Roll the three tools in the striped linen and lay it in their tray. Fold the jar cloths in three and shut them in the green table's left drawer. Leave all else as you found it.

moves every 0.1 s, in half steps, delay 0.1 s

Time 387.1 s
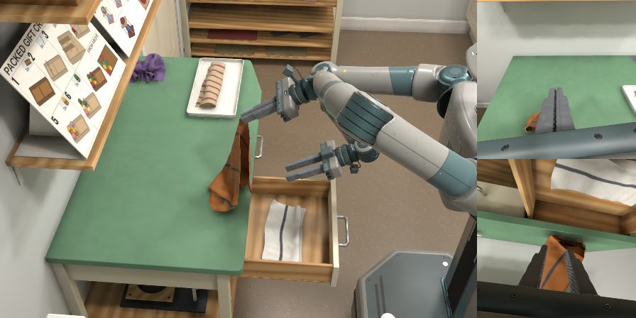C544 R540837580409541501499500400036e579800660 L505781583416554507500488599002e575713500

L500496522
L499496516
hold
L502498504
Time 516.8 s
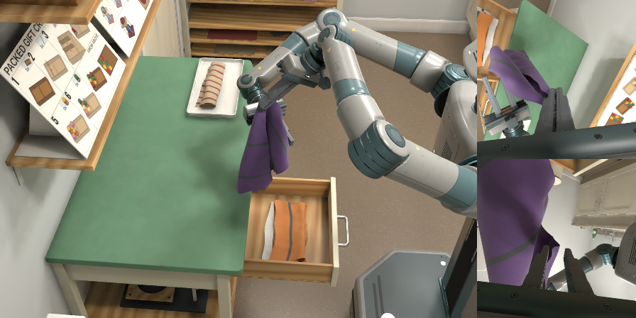C544 R537793565539514409592500540030e580754667 L518748556435576505430443456002e578711471

R507500487
hold
hold
hold
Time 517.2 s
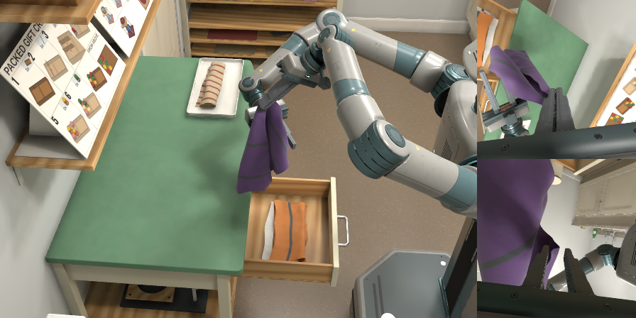C544 R538793562539514409592500540030e579754667 L518748556435576505430443456002e578711471

hold
hold
R504498500
hold
hold
hold
R502498500500502500470
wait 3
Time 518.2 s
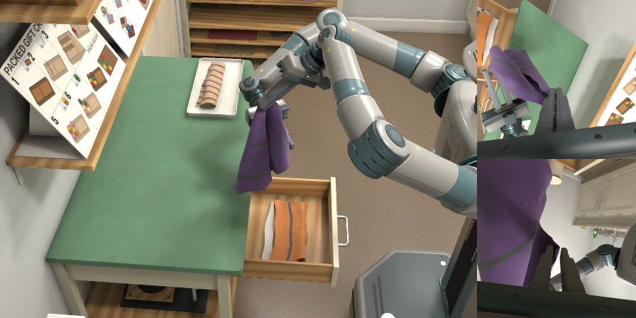C544 R539793562539514409592500539002e580754667 L518748556435576505430443456002e578711471

hold
hold
hold
hold
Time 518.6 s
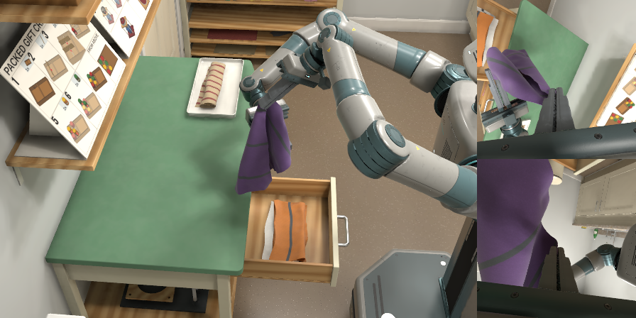C544 R539793562539514409592500539002e580754668 L518748556435576505430443456002e578711471

hold
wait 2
R502498500500504500500 L504498498
R502496502500508500500 L504498496500502498500
R500494504500516500500 L506498494
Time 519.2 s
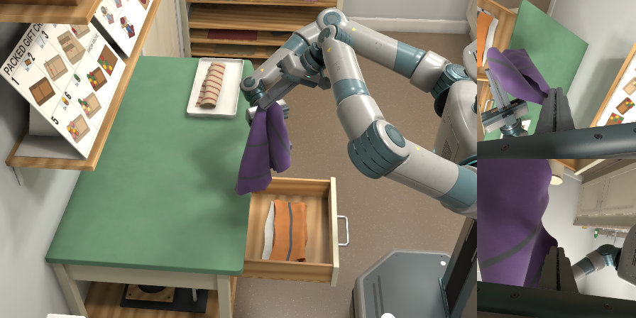C544 R538793562538514408593500538002e580754668 L519748556435576505430443456002e578711471

R500492506500522500500 L508500493498502496500
R499492508500530500500 L510502493498502496500
R499490512498534500500 L509502491496504496500
R497490512498538502500 L509502489496504496500
